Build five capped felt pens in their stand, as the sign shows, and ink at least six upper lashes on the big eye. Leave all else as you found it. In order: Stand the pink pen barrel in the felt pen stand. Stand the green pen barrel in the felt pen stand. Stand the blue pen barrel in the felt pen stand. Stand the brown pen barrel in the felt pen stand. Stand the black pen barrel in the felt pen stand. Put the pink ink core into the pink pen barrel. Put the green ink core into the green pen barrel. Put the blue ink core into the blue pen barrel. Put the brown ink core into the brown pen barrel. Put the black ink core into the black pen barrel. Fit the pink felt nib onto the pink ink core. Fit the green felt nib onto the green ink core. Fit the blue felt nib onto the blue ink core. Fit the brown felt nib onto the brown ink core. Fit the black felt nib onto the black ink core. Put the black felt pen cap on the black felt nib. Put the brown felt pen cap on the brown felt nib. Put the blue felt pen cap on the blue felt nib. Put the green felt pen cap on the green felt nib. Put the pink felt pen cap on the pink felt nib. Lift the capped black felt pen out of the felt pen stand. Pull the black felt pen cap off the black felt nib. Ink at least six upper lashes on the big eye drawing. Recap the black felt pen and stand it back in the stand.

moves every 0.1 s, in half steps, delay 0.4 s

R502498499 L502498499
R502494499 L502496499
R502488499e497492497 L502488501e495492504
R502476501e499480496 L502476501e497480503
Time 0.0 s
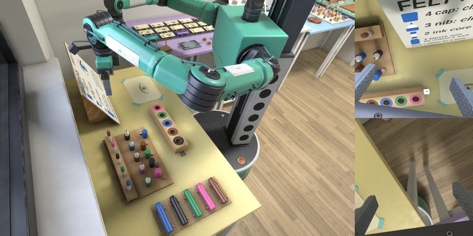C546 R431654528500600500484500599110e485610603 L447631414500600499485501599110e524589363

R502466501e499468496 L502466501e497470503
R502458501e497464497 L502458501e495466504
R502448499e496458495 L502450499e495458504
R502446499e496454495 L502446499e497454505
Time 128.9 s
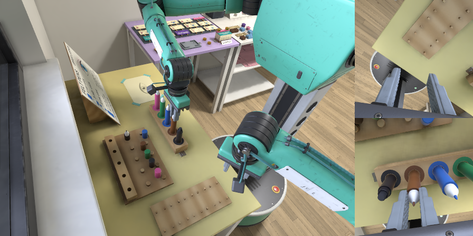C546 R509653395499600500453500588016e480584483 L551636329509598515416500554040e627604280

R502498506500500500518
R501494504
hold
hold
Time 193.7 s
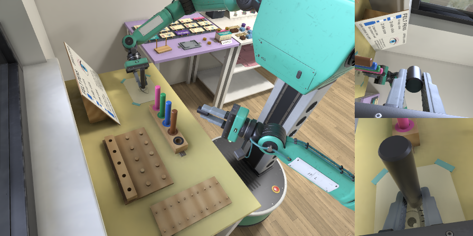C546 R470673466536564432412500453022e521599549 L528618373411500546500400500022e658639306

R494504493
R496504495
R496504493
R494504493
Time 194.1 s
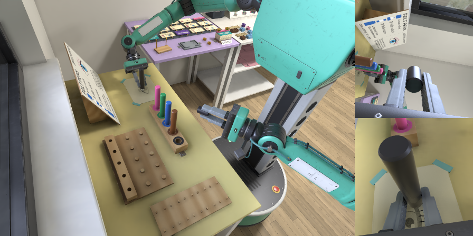C546 R469673465536564432412501453022e521600548 L529618373411500546500400500022e658639306

R494504493
R496502495
R499496496
R500490500
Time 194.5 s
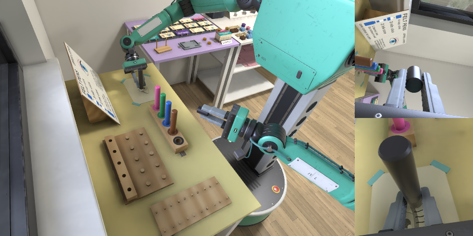C546 R468673465536564432412501453022e520601547 L528618373411500546500400500022e658639306

R499488523
R495490545
R495496547
R498500534
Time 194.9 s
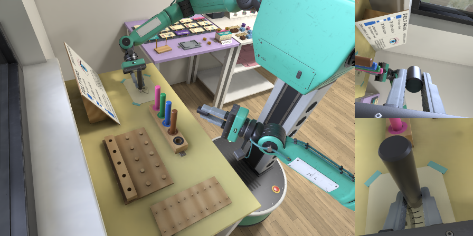C546 R467673464536564432412500453022e520602547 L528618373411500546499400500022e658639306

R499500517
hold
hold
hold
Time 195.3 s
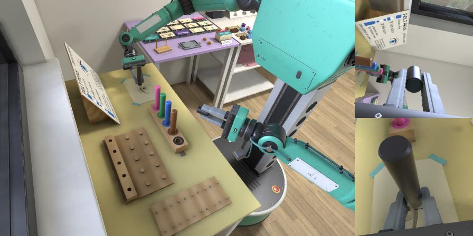C546 R466672471536564432412500453022e521599549 L528618373411500546500400500022e658639306

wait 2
R502504499
R502510499
R499508498
R498504499
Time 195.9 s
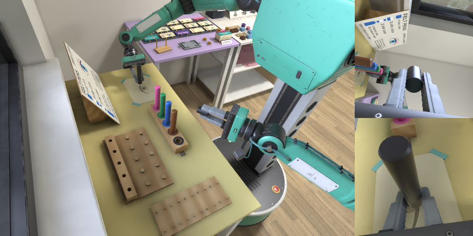C546 R465672473536564432412500453022e521598550 L528618373411500546500400500022e658639306

R495504497
R494504495
R494504495
R494504495
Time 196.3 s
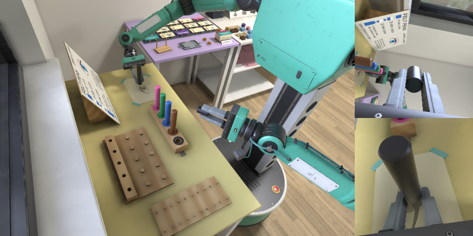C546 R465673473536564432412500453022e521600549 L529618373411500546500400500022e658639306

R494502495
R494502495
R495502497
R495502497
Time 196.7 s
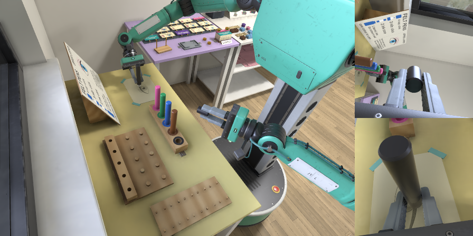C546 R464673473537564432412501453022e520601548 L528618373411500546500400500022e658639306

R495502497
R495502497
R497496497
R500490500
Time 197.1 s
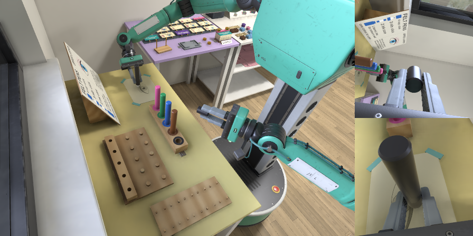C546 R463673472536564432412501453022e520602547 L528618373411500546500400500022e658639306

R512490513e505476515
R524494524
R521502521
R511508507
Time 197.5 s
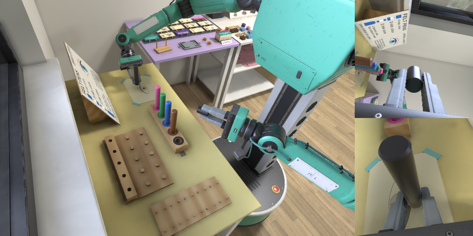C546 R462673472536564432412500453022e519602546 L528618373411500546500400500022e658639306

R499506498
R497502497
R494502495
R495502497
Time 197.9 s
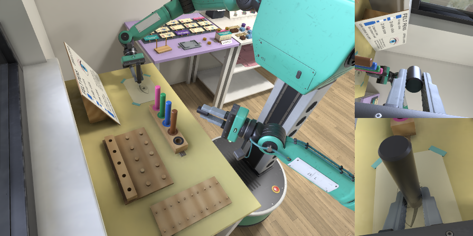C546 R464673475536564432411500454022e521598550 L528618373411500546500400500022e658639306

R495502497
R495502497
R494502495
R494502495
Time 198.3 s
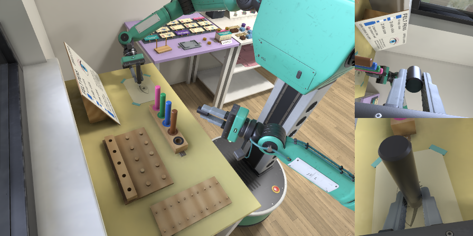C546 R464673475536564432412500453022e520599549 L528618373411500546500400500022e658639306

R495502497
R495502497
R495502497
R495502497
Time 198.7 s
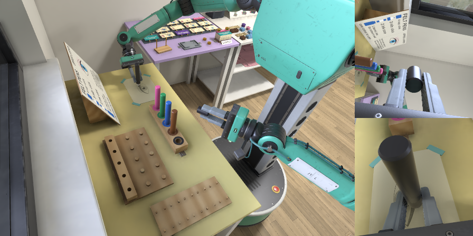C546 R463673475536564432412500453022e520600548 L528618373411500546500400500022e658639306

R497496497
R502490499
R514488512
R526492524
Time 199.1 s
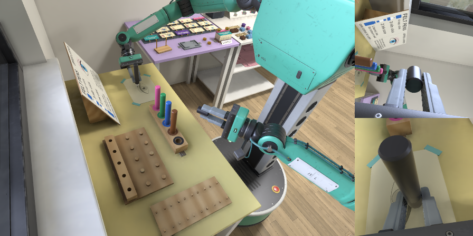C546 R461673474536564432412500453022e519601547 L528618373411500546500400500022e658639306

R522496518
hold
hold
hold
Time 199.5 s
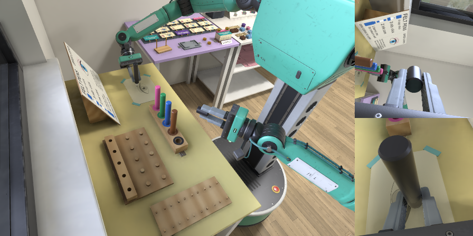C546 R462672475536564432411500453022e520599548 L528618373411500546499400500022e658639306

hold
R502504501
R502510499
R499508498
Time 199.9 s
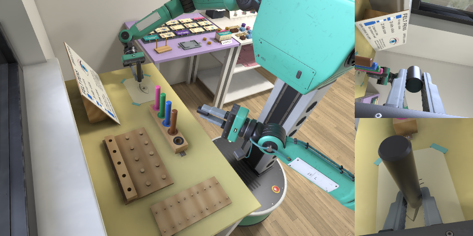C546 R464672477536564432412500453022e521597550 L528618373411500546499400500022e658639306

R498502499
R495502497
R495502497
R495502497
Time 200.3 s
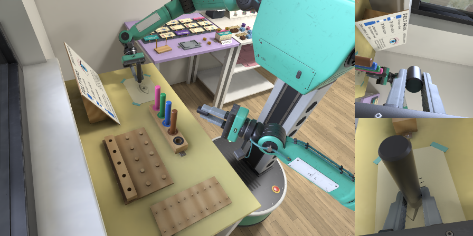C546 R464673477536564432412500453022e521598550 L528618373411500546500400500022e658639306

R495502497
R493502498
R493502498
R493502496
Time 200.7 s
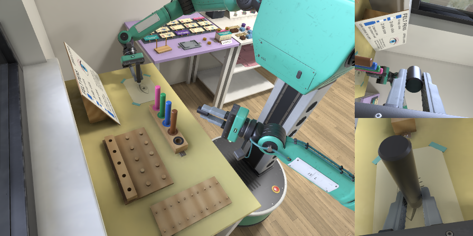C546 R463673477536564432412501453022e521599549 L528618373411500546500400500022e658639306

R494502495
R495502497
R497502497
R498496499
